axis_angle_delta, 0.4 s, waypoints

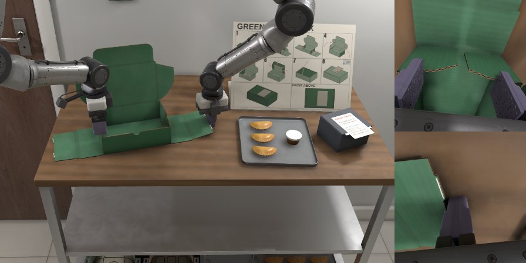R 70 -259 12, 0 0 -100, 3 -100 0, 0. L 56 105 79, 2 0 -100, 100 0 2, 87. Base. Camera -1102 105 903, 77 -21 -61, -25 -97 2

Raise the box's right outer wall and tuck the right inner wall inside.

right position: 0.0 1.2 2.0
left position: 0.1 0.2 -0.9; rotation: 0.25 0.97 -0.06 0.5; gripper: 8.8
base: 0.0 0.0 0.0
